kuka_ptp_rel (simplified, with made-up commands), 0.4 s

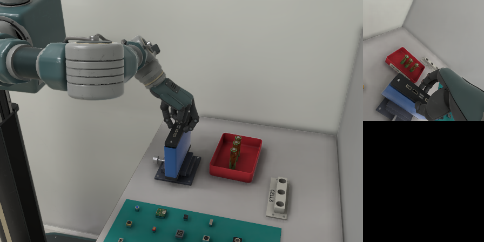R joints 103 25 -111 127 54 -81 109, 446 18 947, -1 -2 -100, 100 -1 -1, 27, tips 16 26 124, 23 69 125, 6 68 125, -10 43 56, -22 42 51. Torso joints 683. Base. Camera 655 -917 1568, -18 83 -54, 98 21 0

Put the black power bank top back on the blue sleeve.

PTP_REL {A1 -0.92, A2 0.02, A3 -0.27, A4 0.32, A5 -1.34, A6 -0.30, A7 1.80}
GRIP(12.3)
